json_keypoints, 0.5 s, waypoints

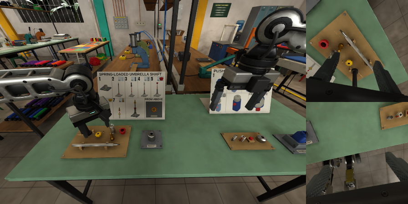R 393 -261 289, 0 0 -100, 0 -100 0, 110. L 398 208 182, 5 12 -99, -66 75 5, 68. Base. Camera 127 -2 506, 80 -1 -59, -2 -100 0
{"right": {"points": [392.8, -260.8, 409.3, 393.0, -195.8, 289.3, 393.0, -325.8, 289.2]}, "left": {"points": [391.6, 193.9, 301.3, 368.5, 241.0, 184.7, 426.8, 174.7, 179.9]}, "base": [0.0, 0.0, 0.000]}

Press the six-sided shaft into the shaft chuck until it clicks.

{"right": {"points": [393.0, -260.8, 408.8, 393.1, -195.8, 288.8, 393.1, -325.8, 288.8]}, "left": {"points": [404.2, 209.2, 250.9, 378.0, 248.3, 134.8, 441.6, 215.1, 131.5]}}
